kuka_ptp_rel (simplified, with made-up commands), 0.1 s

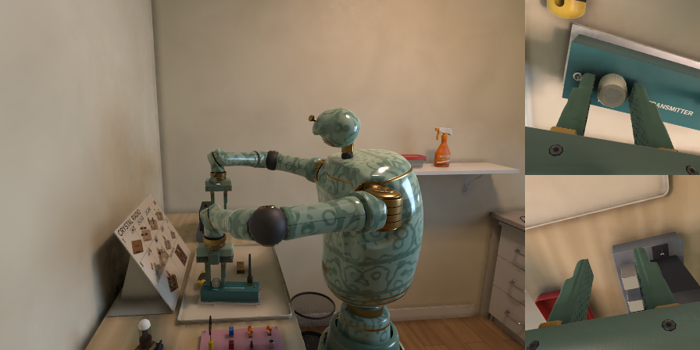R joints 105 57 -87 92 133 -119 -14, 530 -345 184, 0 0 -100, 100 -1 0, 40. L joints 100 19 -103 86 118 -92 1, 529 71 65, 0 0 -100, -100 7 0, 34. Torso joints 266. Base. Camera 472 1038 605, -9 -98 -20, -100 9 0

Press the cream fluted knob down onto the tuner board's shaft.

R: PTP_REL {A1 -0.02, A2 -0.05, A3 -0.01, A4 -0.06, A5 -0.01, A6 0.01, A7 -0.02}
L: PTP_REL {A1 0.03, A2 -0.03, A3 0.01, A4 -0.03, A5 0.06, A6 -0.02, A7 0.01}
L: GRIP(40.0)
